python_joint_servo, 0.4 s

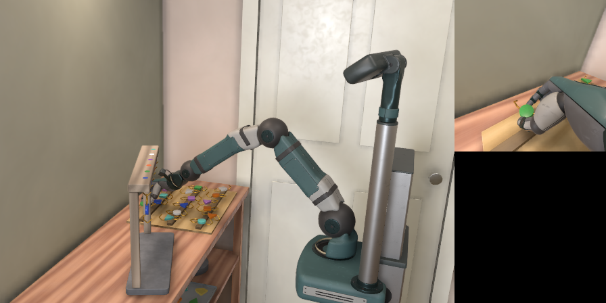R joints 7 36 91 0 53, 775 -49 46, 46 43 -78, 69 -72 1, 16, tips 15 25 124, 15 67 125, 7 44 69. Torso joints 468. Base. Camera -97 1491 798, 32 -90 -30, -94 -34 3
arm.servo_j([0.119, 0.636, 1.586, 0.008, 0.922])
arm.gripper.move(0.016)
arm.move_thumb(0.015, 0.025, 0.124)
arm.move_index(0.015, 0.067, 0.125)
arm.move_middle(0.007, 0.044, 0.069)
torso.move(0.468)
base.move(0.000, 0.000, 0.000)

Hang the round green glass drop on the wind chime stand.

arm.servo_j([0.071, 0.388, 1.816, 0.017, 0.488])
arm.gripper.move(0.001)
arm.move_thumb(0.016, 0.029, 0.123)
arm.move_index(0.015, 0.064, 0.124)
arm.move_middle(0.006, 0.044, 0.069)
